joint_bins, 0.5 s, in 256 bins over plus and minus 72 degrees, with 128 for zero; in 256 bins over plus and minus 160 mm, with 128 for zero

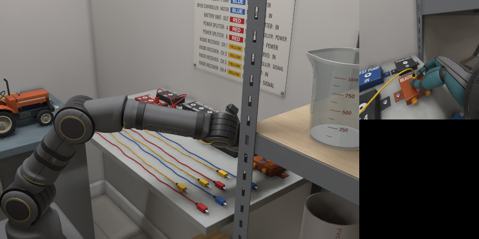R joints 46 27 5 72 44 40 0, 577 -304 44, 55 46 -70, 64 -77 0, 5, tips 17 28 104, 14 55 105, 6 37 53. Torso joints 323. Base. Camera -135 -864 511, 56 73 -39, 80 -61 0

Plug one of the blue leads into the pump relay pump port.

127 116 128 121 124 149 134 28 125 124 128 127 128 128 128 127 135 128 128 128 128
